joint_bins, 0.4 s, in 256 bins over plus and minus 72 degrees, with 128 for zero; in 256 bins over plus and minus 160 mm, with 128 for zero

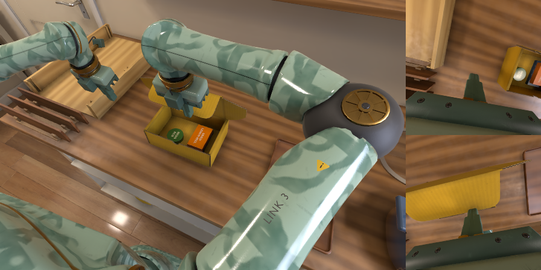R joints 122 30 -99 107 132 -103 114, 473 -108 204, 18 -2 -98, -10 -99 1, 0. L joints 93 40 -74 106 121 -120 101, 507 171 149, 18 -2 -98, -8 -100 1, 0. Torso joints 309. Base. Camera 144 -269 605, 55 20 -81, 32 -95 -3

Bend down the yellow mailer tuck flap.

138 136 133 126 141 119 116 1 120 131 140 129 122 133 97 35 128 128 128 128
